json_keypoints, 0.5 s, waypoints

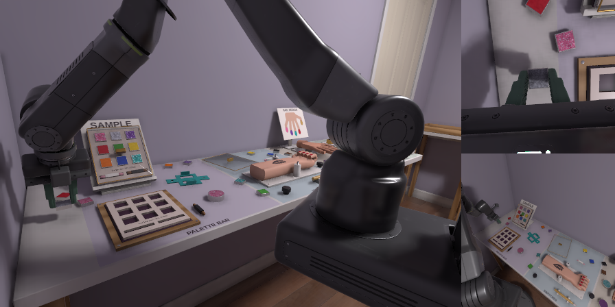R 604 323 48, 33 -10 -94, -27 -96 0, 29. Base. Camera 3 514 318, 56 -78 -27, -80 -59 5
{"arm": {"points": [564.4, 334.6, 160.7, 611.0, 346.3, 48.1, 597.7, 299.4, 48.2]}, "base": [0.0, 0.0, 0.000]}

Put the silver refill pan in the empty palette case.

{"arm": {"points": [521.3, 236.9, 179.4, 567.2, 245.3, 66.7, 554.8, 204.2, 66.8]}, "base": [0.0, -0.1, 0.000]}
